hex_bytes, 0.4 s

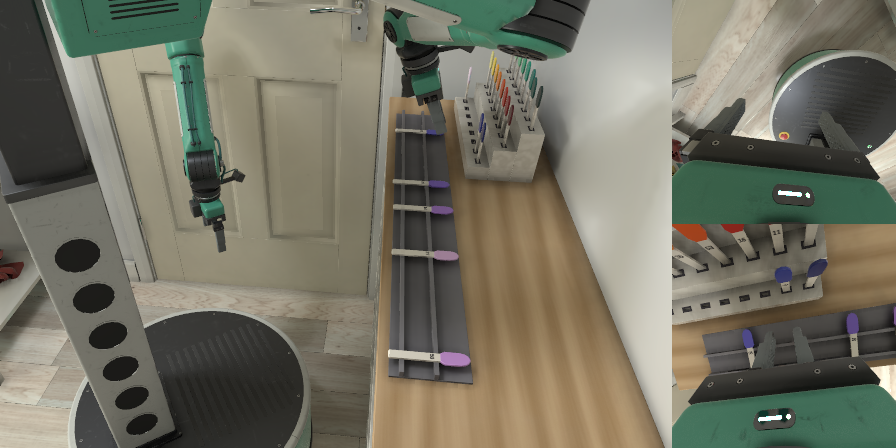R 209 494 948, 37 93 -3, -10 0 -100, 27. L -308 886 1077, 0 100 0, 47 0 -88, 110. Camera 1412, 1 62 78, 100 -1 0

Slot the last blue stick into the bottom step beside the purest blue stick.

7146677DD80F43D80AC15800800800800800800000
